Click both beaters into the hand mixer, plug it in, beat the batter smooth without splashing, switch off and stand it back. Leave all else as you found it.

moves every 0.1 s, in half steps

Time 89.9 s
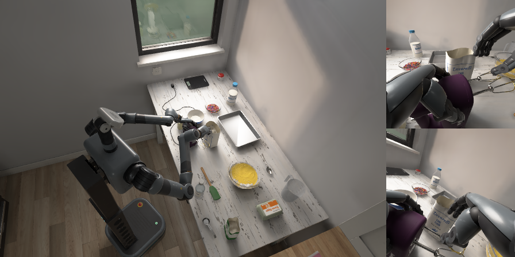C552 R537828500506595531578476557048t516514623i526578624m506579624r485579621e506819386 L518848518536580451419501441085t517502623i528401625m506401624r483408621e391810513

R529440438477500492500 Lt500502500i500499500m500498500r500498500
R539460430469500490500 Lt500501500i500498500m500497500r500497500
R547478427466502488500 Lt500504500i500495499m500494500r499492500
R550488426464502487500 L499496502t500511498i501495499m500494500r499487500
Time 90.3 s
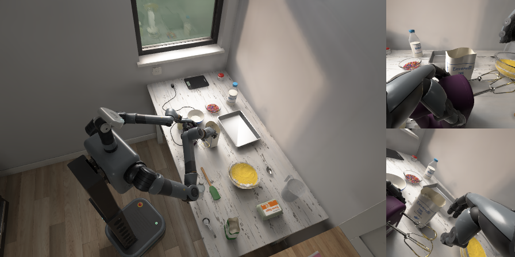C552 R546821484514598510577483561048t516514623i526578624m506579624r485579621e513812381 L518848518536580451419500441094t517507623i529397624m506396625r483402621e391810513

R549492428464502487500 L493480510t500511497m500495500
R549494428466502488500e524464472 L485460522t500506499
R549494428467502486500e523462471 L479436530t500500501i500499500
R546494431465502486500 L477418531
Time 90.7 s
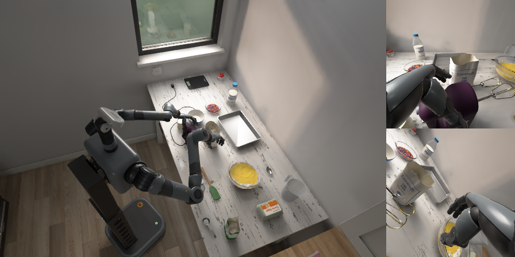C552 R557819467524596484577491563048t516514623i526578624m506579624r485579621e518805375 L515838523536580451419501441096t517515621i529394624m506393625r482393621e388807516

R543496436468502489500 L482414525
R538496443471502491500 L487422518
R530498455477500492500 L492436512
R522498468486500493500 L495454506
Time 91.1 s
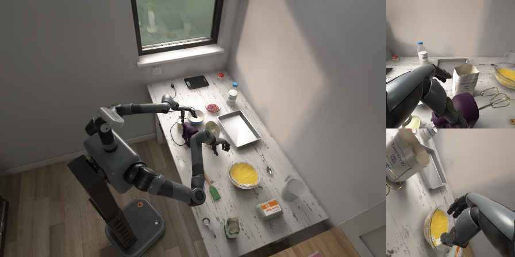C552 R565818456530589466577498564048t516514623i526578624m506579624r485579621e520800370 L512822526536580452419500441096t517513622i529395624m506393625r482393621e386800521

R512500484493502497500 L499476502
L499492502
L499500502
hold
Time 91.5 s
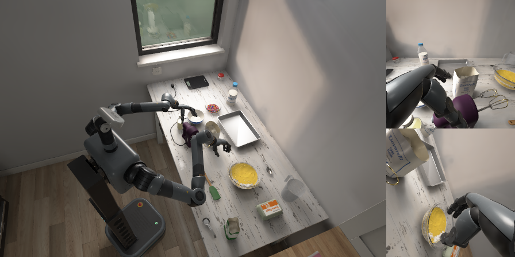C552 R566818454531588464577499563048t516514623i526578624m506579624r485579621e521799370 L512820526536580451419500441096t517513622i529395624m506393625r482393621e386799521

hold
hold
R499498497
R496498498
hold
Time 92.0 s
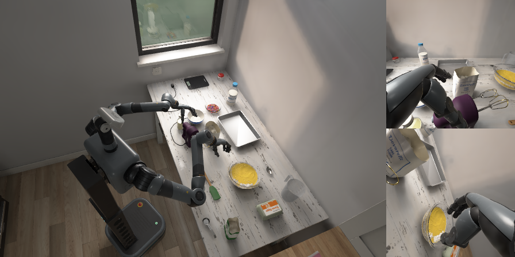C552 R566818454531588464577499563048t516514623i526578624m506579624r485579621e521799369 L512820526536580451419500441096t517513622i529395624m506393625r482393621e386799521

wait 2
Ri500502501
Rt500494501i501509502m500504501r500494498
Rt500484501i502518501m500514502r502477488
Rt501477499i502520499m500522501r502465469
